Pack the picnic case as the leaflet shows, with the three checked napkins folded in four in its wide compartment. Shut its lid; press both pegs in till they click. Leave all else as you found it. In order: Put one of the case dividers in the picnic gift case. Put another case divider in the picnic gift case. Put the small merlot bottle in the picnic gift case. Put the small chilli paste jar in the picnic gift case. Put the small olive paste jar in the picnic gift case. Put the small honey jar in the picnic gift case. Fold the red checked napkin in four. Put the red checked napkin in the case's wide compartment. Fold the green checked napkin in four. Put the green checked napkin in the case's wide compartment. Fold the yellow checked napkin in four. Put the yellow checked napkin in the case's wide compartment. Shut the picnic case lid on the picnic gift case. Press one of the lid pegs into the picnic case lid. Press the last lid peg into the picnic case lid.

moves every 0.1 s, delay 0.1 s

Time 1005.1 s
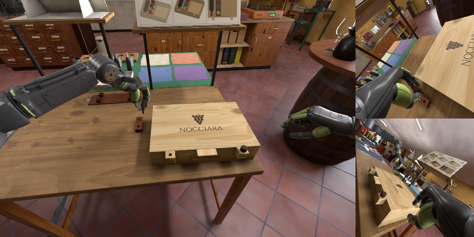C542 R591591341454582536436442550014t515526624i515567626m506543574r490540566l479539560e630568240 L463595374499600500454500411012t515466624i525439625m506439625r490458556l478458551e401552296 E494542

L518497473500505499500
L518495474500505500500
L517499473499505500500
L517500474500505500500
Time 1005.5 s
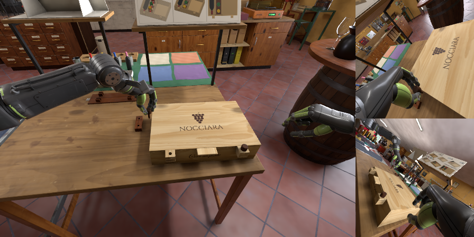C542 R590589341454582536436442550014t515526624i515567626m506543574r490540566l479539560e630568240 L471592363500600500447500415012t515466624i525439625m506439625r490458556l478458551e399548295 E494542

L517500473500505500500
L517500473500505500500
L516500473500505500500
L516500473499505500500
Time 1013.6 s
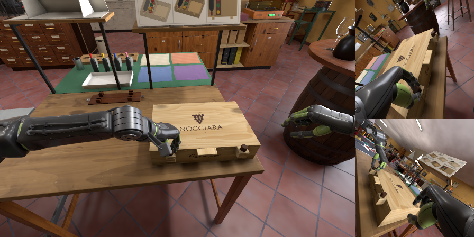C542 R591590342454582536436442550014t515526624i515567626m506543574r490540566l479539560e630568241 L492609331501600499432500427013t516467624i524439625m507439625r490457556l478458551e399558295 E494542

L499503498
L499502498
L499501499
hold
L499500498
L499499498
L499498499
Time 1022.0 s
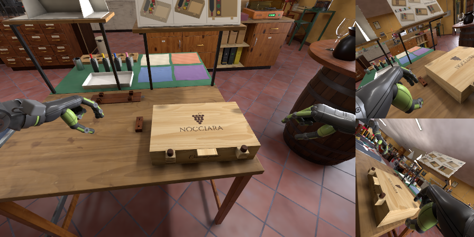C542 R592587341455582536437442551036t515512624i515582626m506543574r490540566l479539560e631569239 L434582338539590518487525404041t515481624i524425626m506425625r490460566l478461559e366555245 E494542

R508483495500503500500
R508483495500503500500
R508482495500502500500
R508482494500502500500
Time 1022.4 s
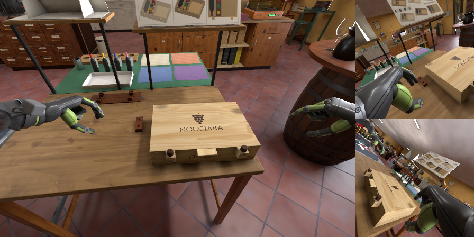C542 R596580339456581538439442554040t515509624i515584626m506543574r490540566l479539560e630570237 L434582338539590518487525404041t515481624i524425626m506425625r490460566l478461559e366555246 E494542

R508483495500502500500
R506487496500502500500
R503492498
R501496499
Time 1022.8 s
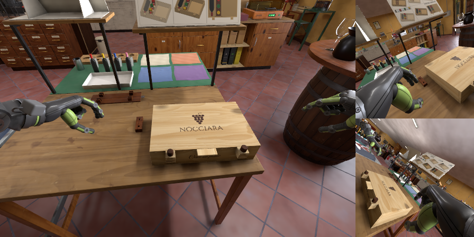C542 R600574337457581539440442556040t515509624i515584626m506543574r490540566l479539560e630570236 L434582338539590518487525404041t515481624i524425626m506425625r490460566l478461559e366555246 E494542

hold
hold
hold
hold
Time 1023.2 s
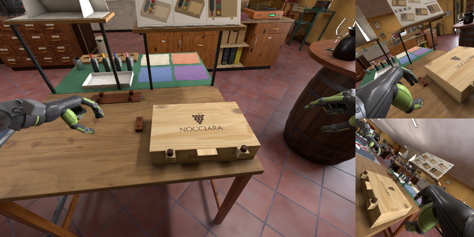C542 R600573336457581540441442556040t515509624i515584626m506543574r490540566l479539560e630570236 L434582338539590518487525404041t515481624i524425626m506425625r490460566l478461559e366555246 E494542

hold
hold
R499499500
hold
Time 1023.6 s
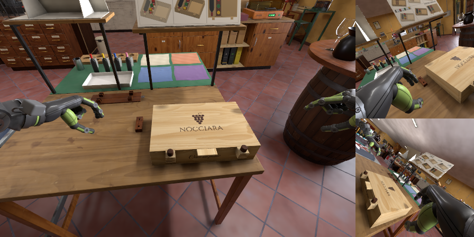C542 R600573337457581540441442556040t515509624i515584626m506543574r490540566l479539560e630570236 L434582338539590518487525404041t515481624i524425626m506425625r490460566l478461559e366555246 E494542

hold
hold
hold
hold
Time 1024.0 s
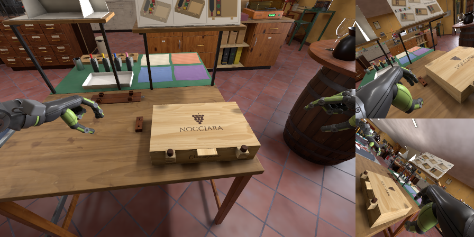C542 R600573337457581540441442556040t515509624i515584626m506543574r490540566l479539560e630570236 L434582338539590518487525404041t515481624i524425626m506425625r490460566l478461559e366555246 E494542

done
